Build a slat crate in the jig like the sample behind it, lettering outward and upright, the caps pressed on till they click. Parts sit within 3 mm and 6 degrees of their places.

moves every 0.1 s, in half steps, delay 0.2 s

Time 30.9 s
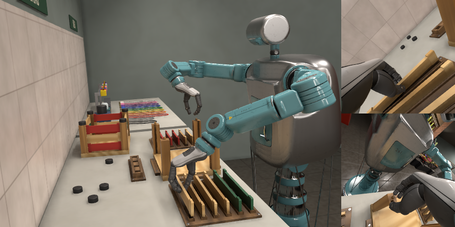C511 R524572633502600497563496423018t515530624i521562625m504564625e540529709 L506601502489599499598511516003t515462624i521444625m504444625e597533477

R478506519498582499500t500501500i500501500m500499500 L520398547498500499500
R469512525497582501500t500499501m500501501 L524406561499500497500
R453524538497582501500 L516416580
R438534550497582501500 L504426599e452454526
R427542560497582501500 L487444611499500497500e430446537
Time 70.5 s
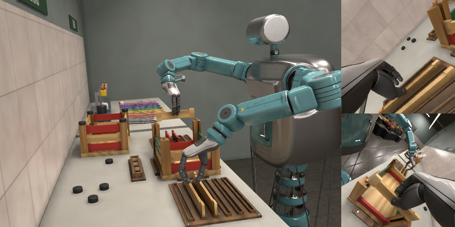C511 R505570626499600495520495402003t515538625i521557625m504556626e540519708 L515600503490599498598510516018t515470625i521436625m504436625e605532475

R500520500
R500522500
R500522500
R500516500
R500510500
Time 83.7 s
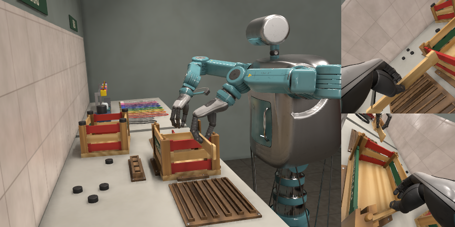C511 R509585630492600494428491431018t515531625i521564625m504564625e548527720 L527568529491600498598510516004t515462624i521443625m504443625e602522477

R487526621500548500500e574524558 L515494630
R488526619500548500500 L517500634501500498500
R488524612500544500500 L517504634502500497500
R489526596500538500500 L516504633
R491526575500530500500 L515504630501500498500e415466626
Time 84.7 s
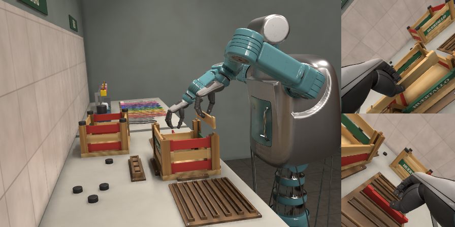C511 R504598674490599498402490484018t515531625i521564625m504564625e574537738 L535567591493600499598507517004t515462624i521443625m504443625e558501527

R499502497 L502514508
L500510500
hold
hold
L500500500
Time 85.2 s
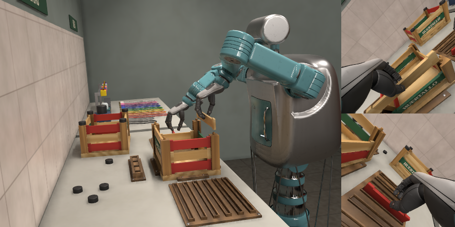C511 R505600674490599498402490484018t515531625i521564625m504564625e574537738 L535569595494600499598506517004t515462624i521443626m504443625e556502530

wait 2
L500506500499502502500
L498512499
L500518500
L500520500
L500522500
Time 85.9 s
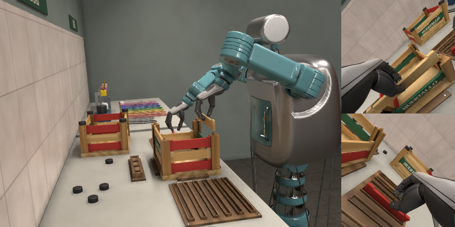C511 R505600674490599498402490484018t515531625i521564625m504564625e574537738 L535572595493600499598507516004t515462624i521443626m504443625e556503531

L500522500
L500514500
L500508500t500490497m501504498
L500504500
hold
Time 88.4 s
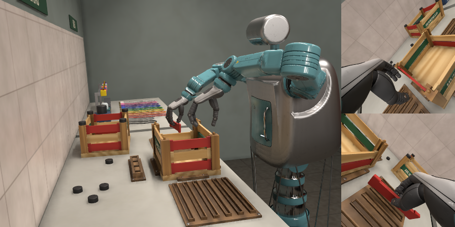C511 R505585666491600496409491459004t515538624i522556625m504557625e574535738 L529565542498600501599502487047t515484625i521422625m504422625e595516481

R500424416501420498500e443462470 L488486384498518496500
R500436413501418498500 L489490404497514498500
R500452413501418498500 L491496430498512499500
R501470415501418498500 L494502458
R503482416501422498500e420486428 L495502478498504499500
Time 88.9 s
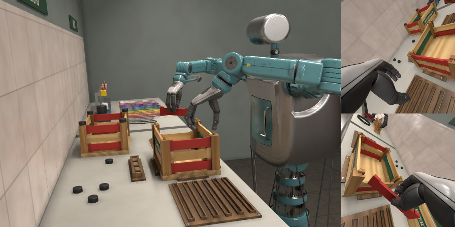C511 R505568643496600493460493409004t515538624i522556625m504557625e559526729 L526563517500600501597500474048t515485625i521422625m504422625e611525474

R503492423501428498500e427494425 L498502492
R501498433500438500500e438498428
R502504453500456500500
R502508472500472500500
R501512488500486500500
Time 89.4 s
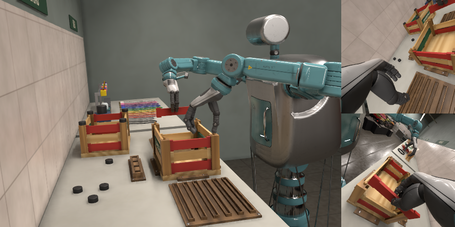C511 R505567627501600494510494401004t515538624i522556625m504557625e541524711 L526563515500600500596500473048t515485625i521422625m504422625e612526474

R499514497
R500510500
hold
hold
hold
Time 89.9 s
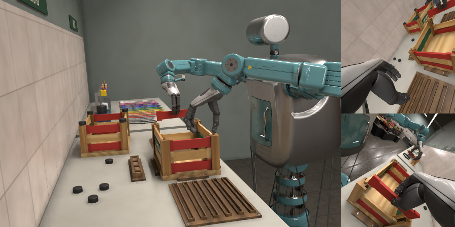C511 R505570626501600494516494402004t515538624i522556625m504557625e540526709 L526563515500600500596500473048t515485625i521422625m504422625e612526474

hold
hold
R497500501
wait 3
R500506500505500503500
R501512498508502506500
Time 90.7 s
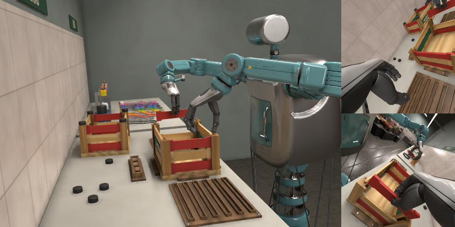C511 R505570626501600494516494402004t515538624i522556625m504557625e540526709 L526563515500600500596500473048t515485625i521422625m504422625e612526474

R501516498507502504500
R500520500
R500522500
R500520500
R500516500
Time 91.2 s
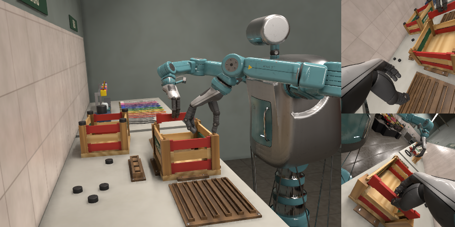C511 R505574626499600498515498401004t515538624i522556625m504557625e539527708 L526563515500600500596500473048t515485625i521422625m504422625e612526474

R500510500
hold
hold
hold
R500524500
R500546500
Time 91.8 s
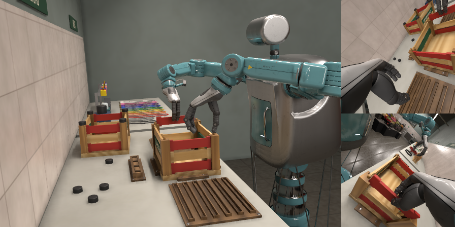C511 R505576626499600498515498401004t515538624i522556625m504557625e539528708 L526563515500600500596500473048t515485625i521422625m504422625e612526474

R500546500 L500500500
R500532500t500507498i499496499e500504500
Rt500502500i500499500m500499500e500498500
R500498500t500499500i500501500m500501500
R500476500t500499500m500502500
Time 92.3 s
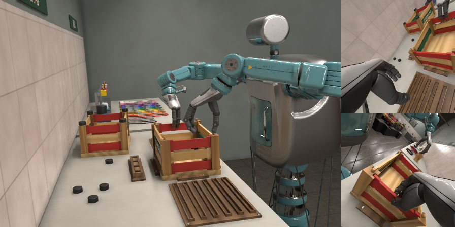C511 R505585626499600498515498401004t515538624i521557625m504557625e539531708 L526563515500600500596500473048t515485625i521422625m504422625e612526474

R498452506500504500500t500498500i500502500m500502500
R496436538500528500500t500498500i500502500m500503500
R492434574501556498500t500494500i500506500m500506500
R489444600501576498500t500489500i500511500m500511500e576470584
R489458610501584498500t500484500i500515500m500515500e587482582
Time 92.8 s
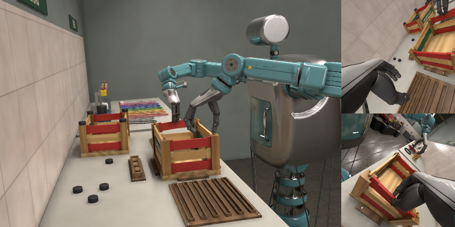C511 R504575631498600498502499400010t515535624i522559625m504560625e545526716 L526563515500600500596500473048t515485625i521422625m504422625e612526474

R488464612501586498500t500485500i500514500m500514500e585494571
R488470609501584498500e578506559
R489476593501574498500e560506540
R492484574499558497500
R495494547501536498500
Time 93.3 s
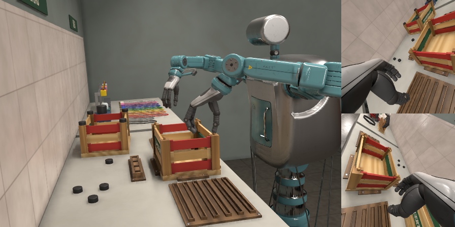C511 R501564662499600500429499429046t515517624i522577625m504578625e565524733 L526563515500600500596500473048t515485625i521422625m504422625e612526474

R496502524501518498500
R497502508500508500500
hold
hold
B502500500
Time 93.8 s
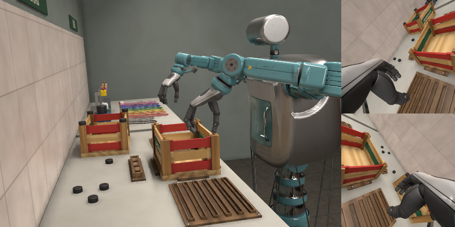C511 R500563668500600499417500444047t515516624i522578625m504579625e569526735 L526563515500600500596500473048t515485625i521422625m504422625e612526474

B510500500
R500502500 B524500500
L496502499500500500500 B537501501
R493504500501500498500 B542501501
L497502498 B536501500
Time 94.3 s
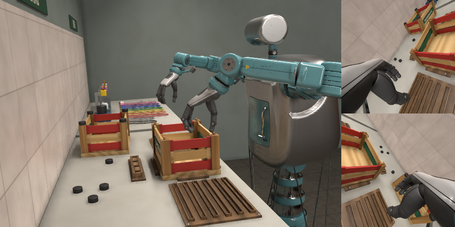C511 R492563667499600500417499444047t515516624i522578625m504579625e560526733 L517563514500600500596500473048t515485625i521422625m504422625e603526473

B521501500
hold
R507496500
hold
hold
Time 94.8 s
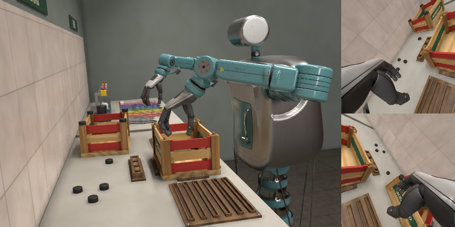C511 R481563664500600500418500443047t515516624i522578625m504579625e549526731 L507563511500600500596500473048t515485625i521422625m504422625e593526471

hold
hold
hold
R500506500e497514501 L500506500e497512498
R498520499e490544501 L497520501e491542496
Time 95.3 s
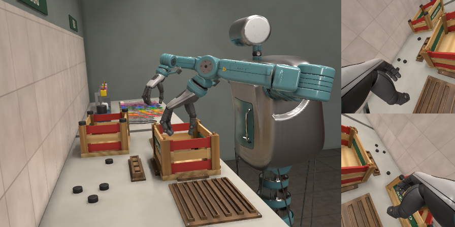C511 R481563664500600500418500443047t515516624i522578625m504579625e550526731 L507563511500600500596500473048t515485625i521422625m504422625e593526471

R497538501e486572500 L497538501e486570496
R496550499e483586501 L498552499501500498500e484586495
R498552499e484586499 L498554499e487586494
R503548499e486580500 L501548498e489578495
R502538501e490568501 L502536501e491564499
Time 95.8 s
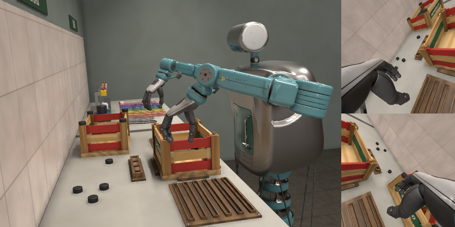C511 R481574664500600500418500443047t515516624i522578625m504579625e546543731 L507574511501600500596499473048t515485625i521422625m504422625e590543469

R502520501e491548499 L502520501e494546498
Re494526498 L502504501499500502500e494526501
hold
hold
hold
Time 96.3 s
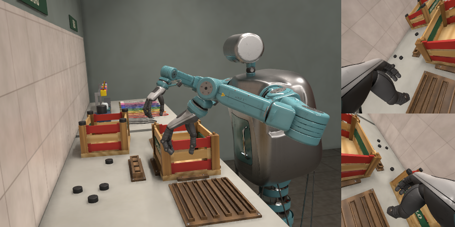C511 R481578664500600500417500444047t515516624i522578625m504579625e545554731 L507578511500600500596500473048t515485625i521422625m504422625e589554469

hold
R491492477500504500500 L475504510500498500500
R479486452500508500500 L445508521500496500500
R462492423500512500500 L410524534500494500500
R451502403500516500500 L392536544500492500500
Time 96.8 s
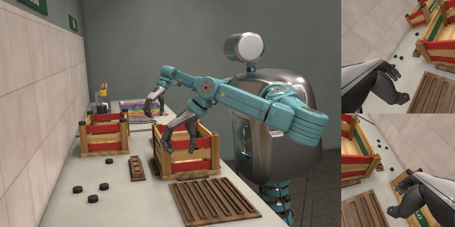C511 R479577660500600500416500446047t515516624i522578625m504579625e539555728 L502579514500600500597500475048t515485625i521422625m504422625e582556470

R446508393500520500500 L385542547500492500500
R441516394500520500500 L383546547500492500500
R434528401499520502500 L383548547501492503500
R425540410499520502500 L383548547501492503500e410516568
R419550420501518503500 L383550547499492502500
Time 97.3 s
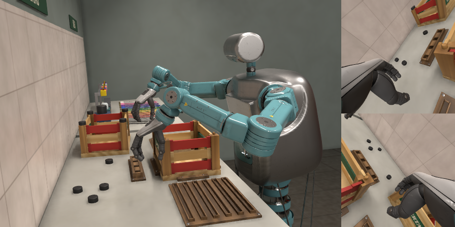C511 R466579636501600500409501459047t515516624i522578625m504579625e515559705 L475589524501600500598499481048t515485625i521422625m504422625e554564484

R414558431501518503500e464514414 L384550545499492502500
R410566441499518502500e471514416 L389550544499492504500
R410568448499516502500 L400546539499492504500
R415570454499514502500 L425538530499494502500
R424564462501512503500 L450528517499496502500
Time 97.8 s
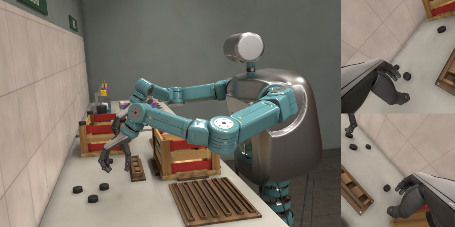C511 R442595615501600500403501476047t515516624i522578625m504579625e505563681 L443603538501600501599499488048t515485625i521422625m504422625e533566507

R446548474501510503500 L476520508
R467534485 L491514503
R483526496499502502500 L497510501
R493518500 L498504499
R498510499
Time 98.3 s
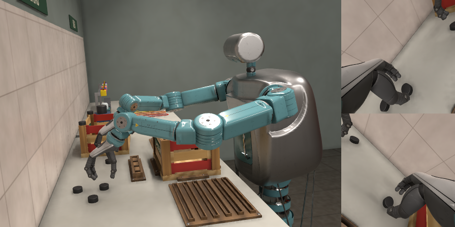C511 R429607609501600500401501483047t515516624i522578625m504579625e504566666 L437608540500600500599500490048t515485625i521422625m504422625e529566515

hold
hold
hold
hold
hold
hold
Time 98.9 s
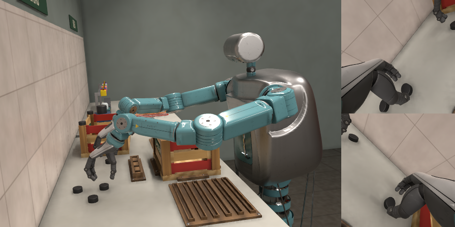C511 R429608609500600500401500483047t515516624i522578625m504579625e504567666 L437608540500600500600500490048t515485625i521422625m504422625e529566515

R502500501
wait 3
R502516501t501503500i499499500 L501514498t500498500i500501500
R501530503t501507499i499497500m500499500 L501528498t500494499i500504500m500501500
R501536503t500503500i500498500m500498500 L501536498t500495500i500505500m500505500
R502530501t500504500i500495500m500496500 L500530500t500495500i500505500
